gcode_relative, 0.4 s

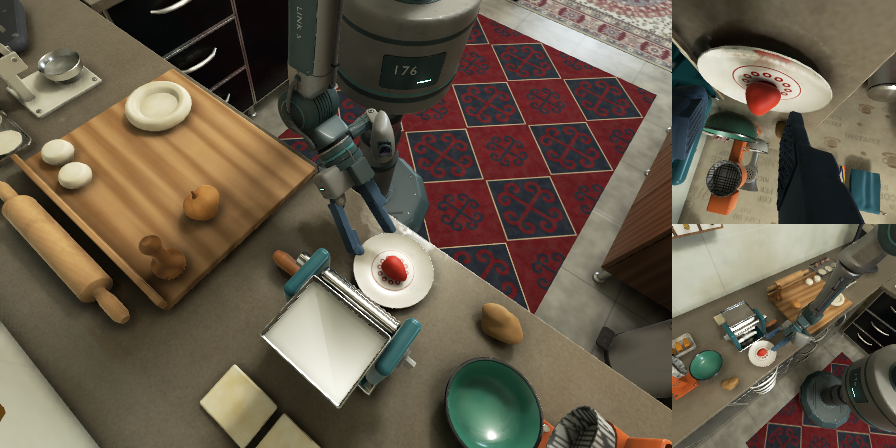R 571 -135 70, 63 49 -60, -60 80 3, 60. Camera 864 -266 645, -47 7 -88, 10 100 3

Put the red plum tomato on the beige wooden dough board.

G91 G1 X36.5 Y26.8 Z-24.9
